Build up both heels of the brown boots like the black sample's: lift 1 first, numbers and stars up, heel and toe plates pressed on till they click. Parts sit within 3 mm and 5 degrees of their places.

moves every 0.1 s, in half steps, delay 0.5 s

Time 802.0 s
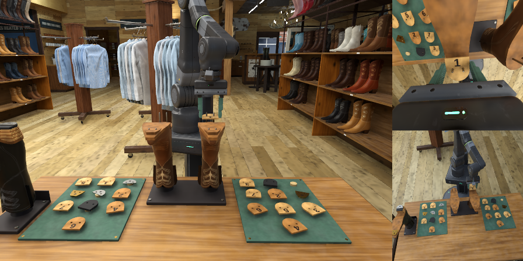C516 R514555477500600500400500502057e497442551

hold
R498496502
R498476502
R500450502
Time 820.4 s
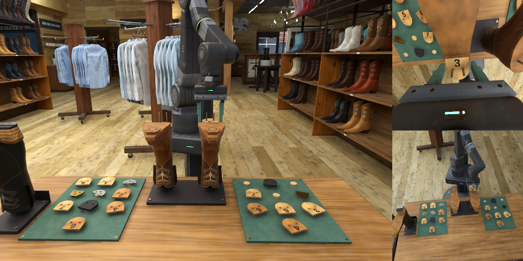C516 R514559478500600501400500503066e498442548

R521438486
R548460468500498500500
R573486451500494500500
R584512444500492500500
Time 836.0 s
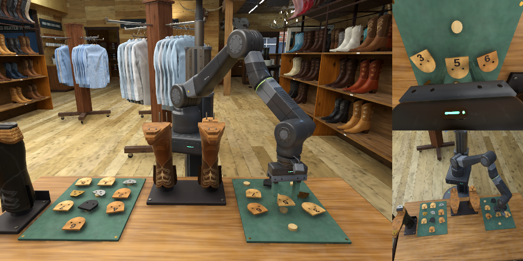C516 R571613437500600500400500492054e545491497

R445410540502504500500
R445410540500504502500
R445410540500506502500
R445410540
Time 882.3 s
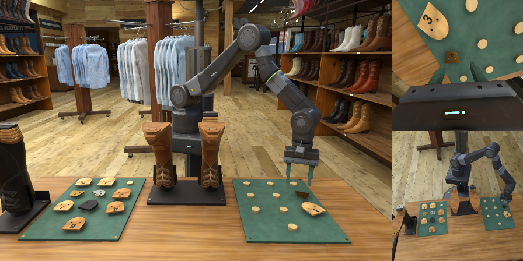C516 R594614463501600501407501537060e556485514

hold
R498512500500502502500
R498526500498504504500
R500528502498502504500
R500518502
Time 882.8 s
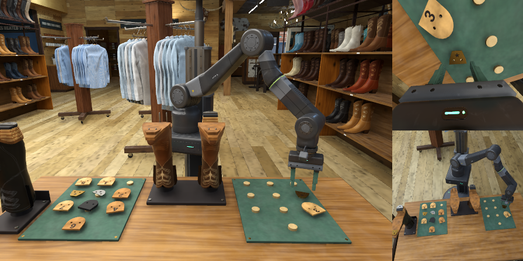C516 R598617463502600500408502539060e559490513

R498508500
R498502500
hold
R500498502500500500476
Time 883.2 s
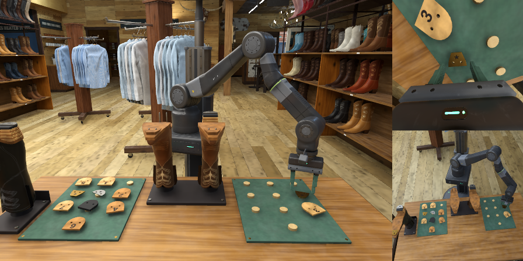C516 R598621463500600500409500541060e560492512

hold
hold
hold
hold
hold
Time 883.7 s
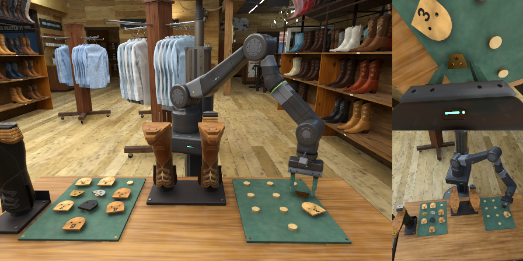C516 R598623463500600500409500541060e562494512

R498494500
R496476500
R492452499
R477428490500498500500
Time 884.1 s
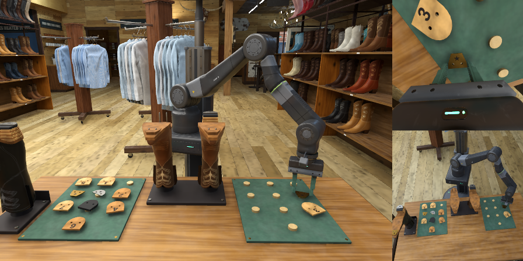C516 R598623463500600500409500541047e562494512

R460414479500496500500
R446412470500494500500
R437416466500490500500
R433420465500488500500
R431422463500486502500
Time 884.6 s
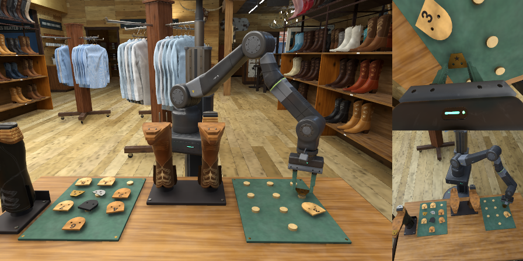C516 R597618463500600500409500541047e560490513

R431424461500482502500
R431424461500480500500
R431424463500482500500
R429424463500482500500
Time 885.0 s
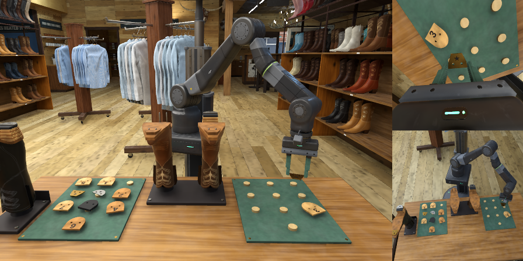C516 R587600457501600500407501536047e549478514

R429426463500482502500
R429426463500482502500
R429426463500484500500
R427426463500486500500
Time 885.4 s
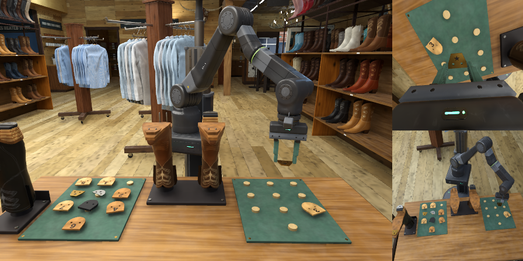C516 R572584448500600500403500524047e537469514

R423430463500490500500
R423434465500492500500
R424442471
R428454479
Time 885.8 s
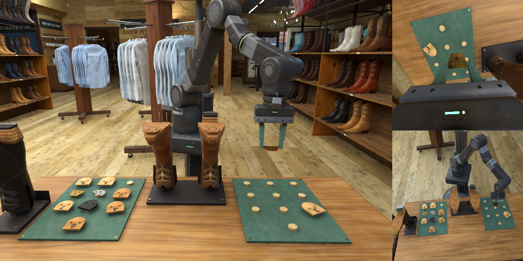C516 R557568440500600500401500511047e526463514

R443470488
R459482493
R478492498
hold
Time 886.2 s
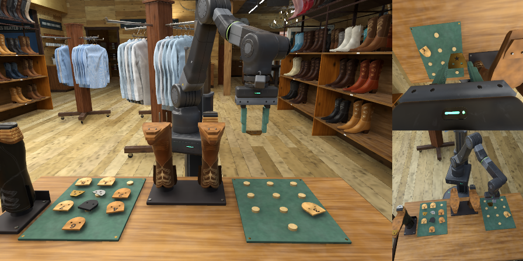C516 R541553432501600500400501503047e517460514

hold
hold
hold
hold
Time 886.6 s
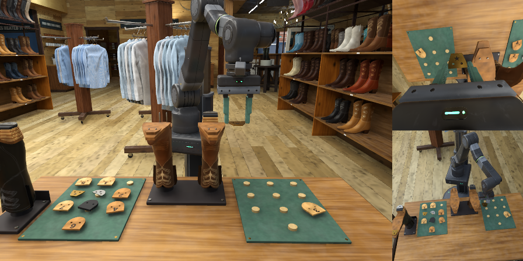C516 R529546428501600500400501502047e511458514

R498496504
R498496506
hold
hold
hold
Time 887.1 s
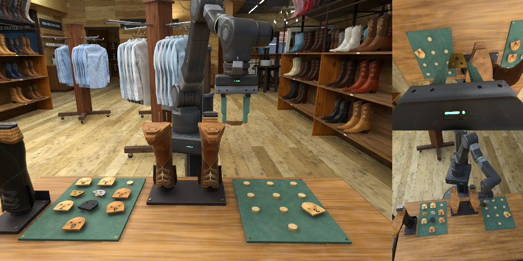C516 R528546428500600500400500502047e510458514

R480492501
R460486503
R440486504500500500500
R430494505
R444512504
R466528504
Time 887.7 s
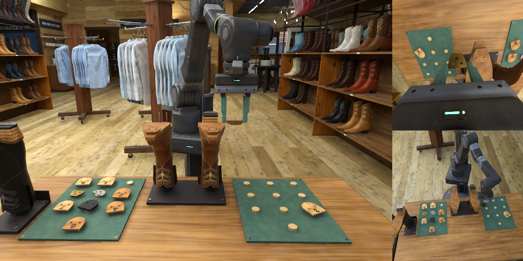C516 R528546428500600500400500502047e510458514

R486530503500498502500
R496524502
R498512504500500500500
R498502504
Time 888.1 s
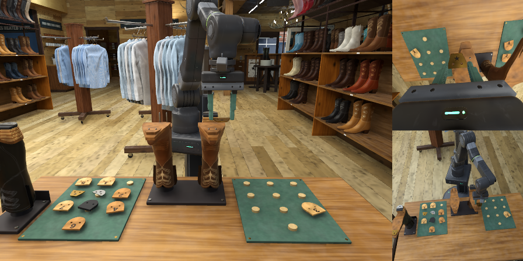C516 R517544429500600500400500502047e505456516

hold
hold
R500500504500500500510
hold
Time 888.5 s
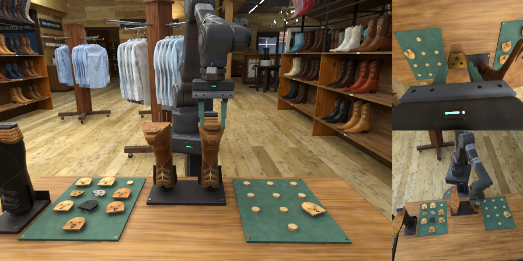C516 R513550429500600501400500501047e504457514

hold
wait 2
R498498502
R498492502
R498482502
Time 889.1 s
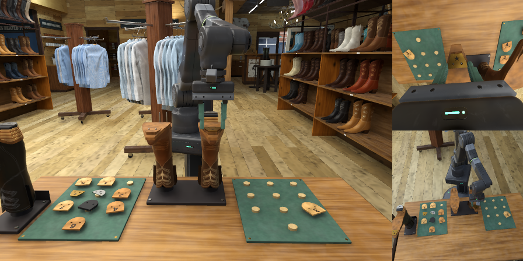C516 R513550429500600500400500502047e504457514

R498480502
R498488502
hold
hold
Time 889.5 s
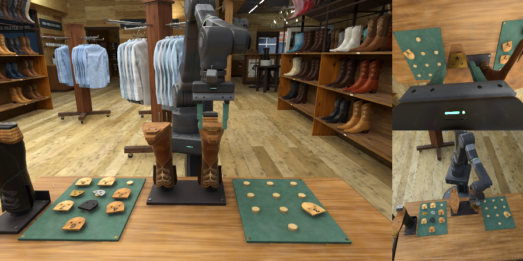C516 R513551429500600501400500501057e504457514

R498498502500500500460
R498498502500500500460
R498498504500500500460
R500498504
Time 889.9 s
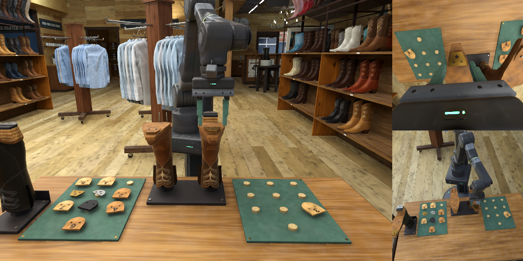C516 R513548429500600501400500501057e504456515

R500498502500500500460
R498498502500500500475
hold
hold
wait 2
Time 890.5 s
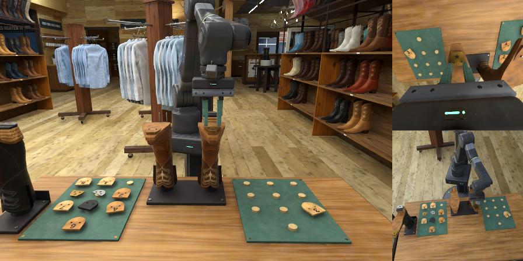C516 R513548429500600501400500501017e504456515

R500500498
R499504488498500500500
R499510486
R497518492
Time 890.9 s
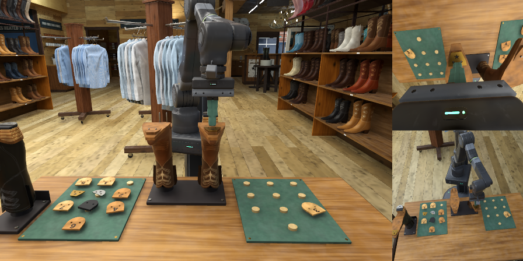C516 R513548429500600501400500501000e504456514

R498522500
R498528502500502500500
R498532502
hold
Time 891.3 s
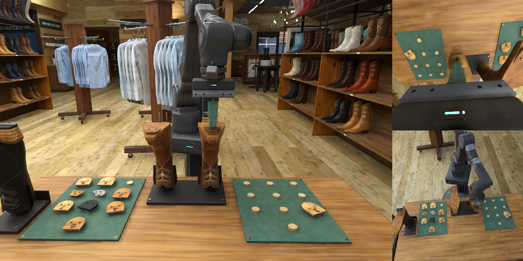C516 R513549427500600500400500501000e504457513

hold
R496506502
R492484507502500500540
R467466520500500500540
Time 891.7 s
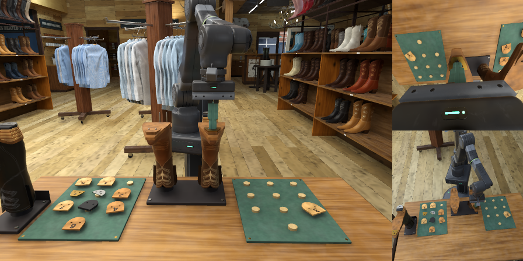C516 R513550426500600499400500502000e505458512

R439458541500500500540
R416472552500500500540
R408488557500500500540
R404496559500500500540
R404498561500500500527
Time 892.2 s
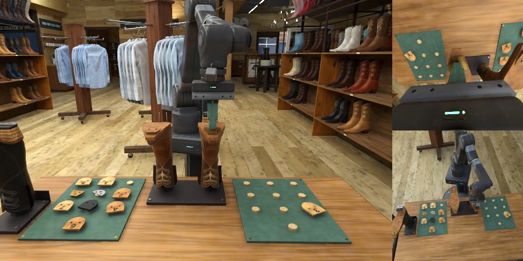C516 R512549426500600500400500502000e504458513

R404500561
R404500559
R404502559
R406506559
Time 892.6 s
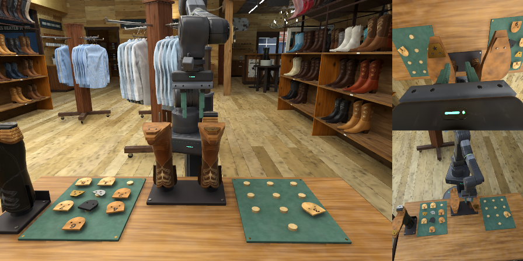C516 R496544436500600500400500502044e497451522

R406512557
R406520557500500500500
R412536553
R417552548
